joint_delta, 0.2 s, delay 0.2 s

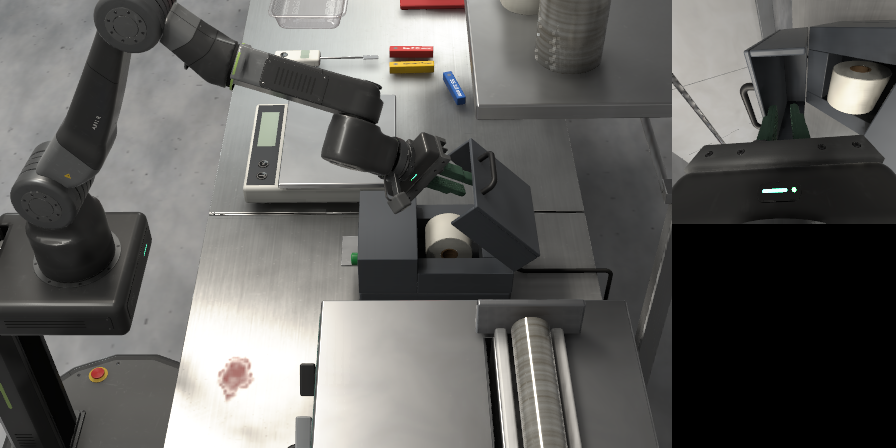R joints 7 38 69 44 26 45, 774 -64 218, 80 21 -56, -57 0 -82, 18. Torso joints 488. Camera 670 -1270 1303, -6 72 -70, 100 4 -5

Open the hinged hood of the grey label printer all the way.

R493555405478509533500
